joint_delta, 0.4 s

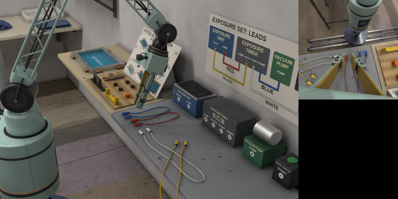R joints 22 23 115 -6 62 -1, 503 -230 120, -36 4 -93, 28 96 -6, 25. Torso joints 30. Base. Camera -151 -1519 886, 43 78 -46, 88 -48 0

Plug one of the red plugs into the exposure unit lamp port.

R466525512497481409500 B500500500
